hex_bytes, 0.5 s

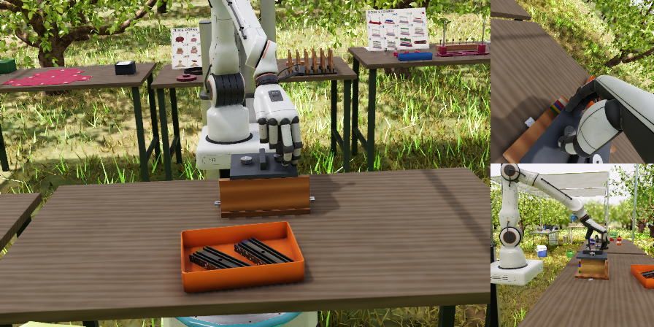R 84 523 1487, 0 100 1, 24 1 -97, 57, tips 19 22 178, 34 100 179, 9 100 178, -14 57 94, -31 56 84. Base. Camera 667, -2 34 94, 100 5 0

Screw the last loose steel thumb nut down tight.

76292680D800800800BD68048877E78008008008008008008008008008097F3806800800800
